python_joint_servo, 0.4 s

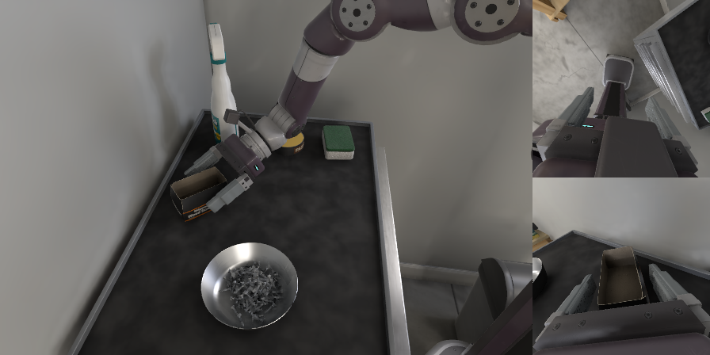R joints 66 86 2 72 -73 -59 -159, 448 -607 33, 91 -5 -40, -5 -100 0, 94. L joints -41 3 13 120 0 45 41, 287 -9 295, 0 0 -100, 0 -100 0, 94. Torso joints 922. Camera 640 -109 536, -42 -60 -68, -81 58 -1
right.servo_j([1.147, 1.505, 0.031, 1.251, -1.268, -1.022, -2.776])
right.gripper.move(0.094)
left.servo_j([-0.712, 0.048, 0.225, 2.090, 0.000, 0.779, 0.713])
left.gripper.move(0.094)
torso.move(0.922)

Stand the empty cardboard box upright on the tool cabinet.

right.servo_j([1.225, 1.335, 0.080, 1.430, -1.311, -1.060, -2.832])
